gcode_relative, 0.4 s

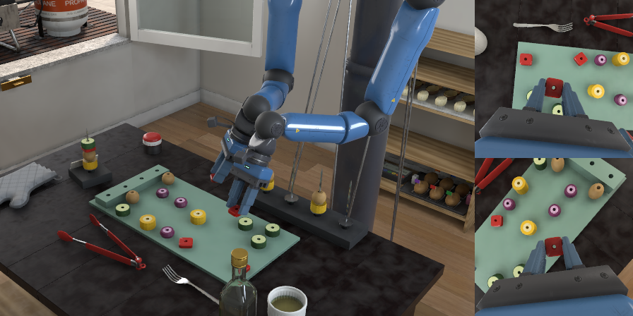R 470 -140 112, 36 -31 -88, -66 -75 0, 34. L 574 18 123, 47 -5 -88, -11 -99 0, 34. Base. Camera 1609 834 993, -69 -54 -48, -63 77 2

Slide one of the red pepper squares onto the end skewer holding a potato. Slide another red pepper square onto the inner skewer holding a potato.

T1 G91 G1 X-28.8 Y20.0 Z61.5 A0.0 B0.1 C12.3 S30.6
T2 G91 G1 X-57.8 Y26.6 Z56.9 A-0.2 B0.2 C1.6 S30.4
